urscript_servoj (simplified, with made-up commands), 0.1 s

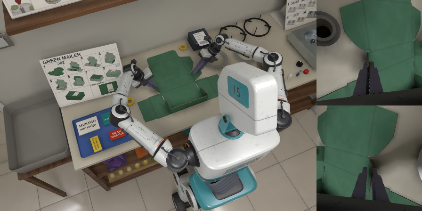R joints 96 31 -109 62 -49 67 19, 589 -134 39, -1 50 -87, 2 -87 -50, 12. L joints 98 34 -112 66 -48 65 20, 584 146 39, 1 -50 -87, 2 -87 50, 3. Torso joints 328. Base. Camera -202 395 1280, 46 -16 -87, -36 -93 -2
right: servoj([1.6767, 0.5466, -1.8940, 1.0773, -0.8561, 1.1758, 0.3245])
right: rq_move(231)
left: servoj([1.7168, 0.5953, -1.9523, 1.1486, -0.8334, 1.1279, 0.3563])
left: rq_move(249)
set_torso([0.328])
set_base([0.000, 0.000, 0.0000])

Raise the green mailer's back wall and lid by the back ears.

right: servoj([1.6507, 0.5507, -1.8757, 1.0600, -0.8362, 1.1662, 0.2945])
left: servoj([1.6902, 0.6048, -1.9337, 1.1421, -0.8176, 1.1088, 0.3248])
left: rq_move(255)
set_base([0.000, 0.000, 0.0002])
